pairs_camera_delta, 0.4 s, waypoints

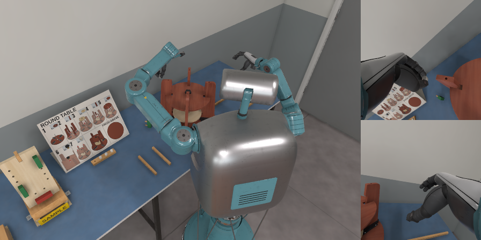R 327 -320 1538, -60 31 74, -13 -95 29, 81, tips 15 -2 124, 21 95 126, 4 94 125. L -114 -253 1477, 0 72 70, 70 50 -51, 6, tips 15 -34 124, 22 -59 126, 4 -51 124. Base. Camera 1216, 2 -72 -70

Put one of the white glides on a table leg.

R: position x=+0 y=+0 z=+0 grip=-1 thumb thumb_x=+0 thumb_y=+0 thumb_z=+0 index index_x=+0 index_y=+0 index_z=+0 middle middle_x=+0 middle_y=+0 middle_z=+0 | L: position x=+45 y=-1 z=+26 rotation rx=+0.1 ry=+1.4 rz=+2.1 grip=-6 thumb thumb_x=+2 thumb_y=-11 thumb_z=-3 index index_x=-1 index_y=+9 index_z=-3 middle middle_x=+0 middle_y=+0 middle_z=+0
